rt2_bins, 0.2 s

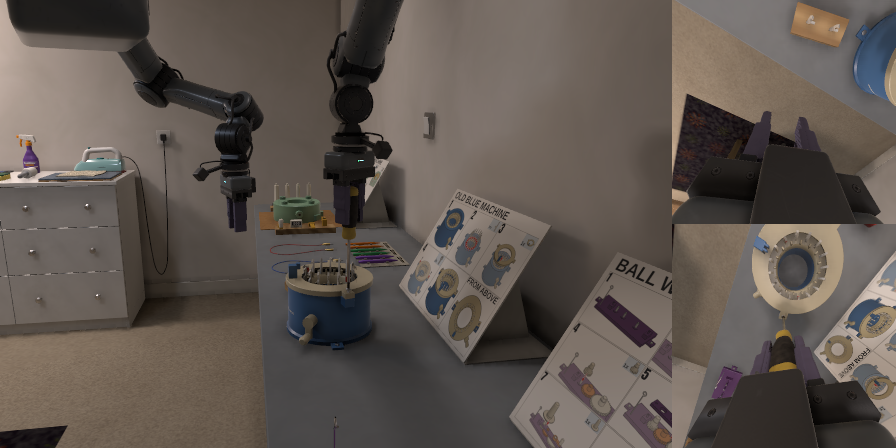R 421 -136 270, -1 0 -100, 94 34 -1, 30. L 311 214 191, 0 -1 -100, 0 -100 1, 36. Base. Camera -47 -936 473, 47 85 -23, 88 -48 1

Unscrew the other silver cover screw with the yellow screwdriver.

0 128 127 128 129 128 213 255 128 128 128 128 128 128 158 128 128 128
